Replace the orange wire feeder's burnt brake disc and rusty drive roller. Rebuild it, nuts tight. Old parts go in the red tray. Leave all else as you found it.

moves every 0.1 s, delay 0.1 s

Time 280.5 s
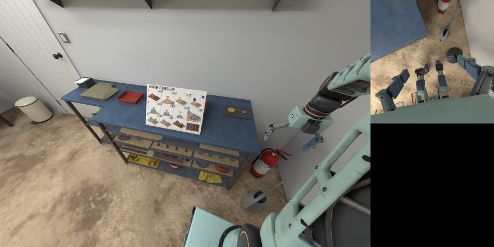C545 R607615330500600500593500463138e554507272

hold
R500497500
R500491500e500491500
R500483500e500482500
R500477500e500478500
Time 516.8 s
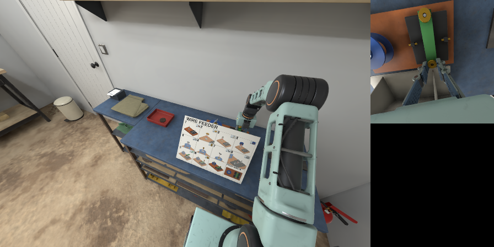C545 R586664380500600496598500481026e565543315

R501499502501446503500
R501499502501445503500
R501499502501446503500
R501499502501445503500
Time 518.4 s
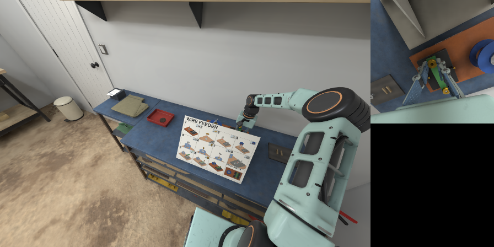C545 R587664380498600497417500555026e588549307

R500498500
R500496500
hold
R500499500
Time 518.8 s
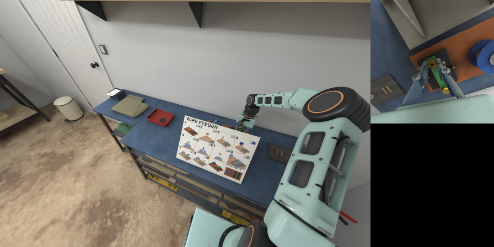C545 R586663380498600497417500555026e588548306

hold
hold
R500493500
R500486500
R500477499
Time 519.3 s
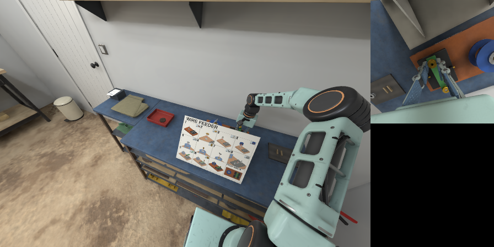C545 R586661380498600497417500556026e587547306

R501470499499501500500
R504468495499507500500
R510470489500515500500
R520481478501530499500
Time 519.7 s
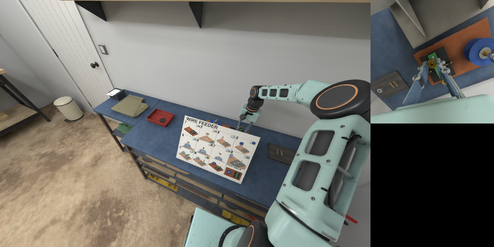C545 R588648379499600497421501562026e586539300

R528494470501542499500
R532502467500547500500
R533504466500548500500
R532505467501548500500
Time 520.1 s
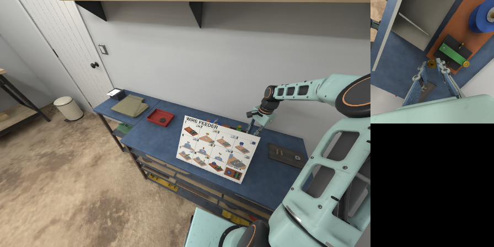C545 R599645367499600499465501594026e586532293

R532505466501549500500
R534505465500550500500
R533505465500549500500
R533506466500549501500
